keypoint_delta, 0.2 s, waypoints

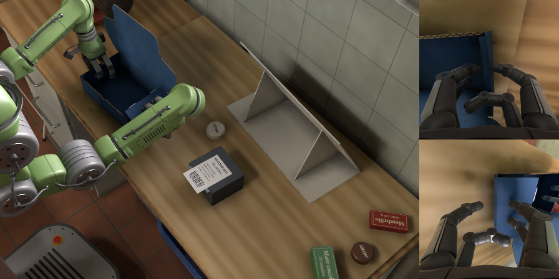R -154 1223 932, -37 85 38, -59 -53 61, 45, tips 18 -17 144, 18 43 147, -18 44 147, -18 22 100. L -361 1240 1155, 9 99 -5, -62 10 78, 5, tips 19 9 139, 18 -12 135, -18 -41 146, -18 -24 92. Base. Camera 1298, 0 82 58, 100 0 0

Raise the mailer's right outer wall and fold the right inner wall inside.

R486508513486492516496488507t500503497i500501500m500500500r500499497 L500512500500500493494501500t500489494i500515491m500500500r500506513 B500500500
